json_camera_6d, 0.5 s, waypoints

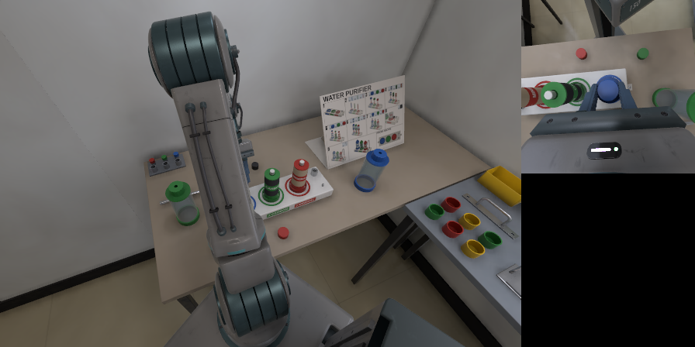R -64 22 758, 18 91 37, -93 28 -24, 36. Base. Head -52 49. Camera 1610, 0 -66 -75
{"arm": {"position": [-0.064, 0.022, 0.758], "rotation": [0.323, 0.298, -0.898, -0.930, 0.279, -0.241], "gripper": 0.036}, "base": [0.000, 0.000, 0.000], "head": [-0.910, 0.855]}

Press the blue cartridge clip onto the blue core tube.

{"arm": {"position": [-0.064, 0.024, 0.760], "rotation": [0.329, 0.304, -0.894, -0.927, 0.286, -0.244], "gripper": 0.000}, "base": [0.000, 0.000, 0.000], "head": [-0.908, 0.855]}
